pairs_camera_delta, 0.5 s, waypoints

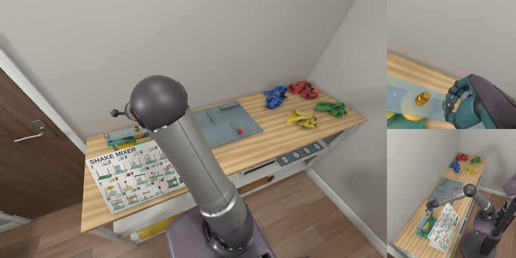R -234 -19 823, 0 66 76, -2 -76 66, 18, tips 12 31 124, 24 65 125, 6 63 125, -10 40 63, -21 39 57. Base. Camera 833, 0 -66 -75

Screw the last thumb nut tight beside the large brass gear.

position x=+0 y=-1 z=+0 rotation rx=+0.2 ry=+30.8 rz=+35.4 grip=-18 thumb thumb_x=+10 thumb_y=+26 thumb_z=-10 index index_x=-2 index_y=-14 index_z=-4 middle middle_x=+0 middle_y=-13 middle_z=-5 ring ring_x=+0 ring_y=+0 ring_z=-5 little little_x=+0 little_y=+0 little_z=-3 | base forward=+0 left=+0 turn_left=+0.0
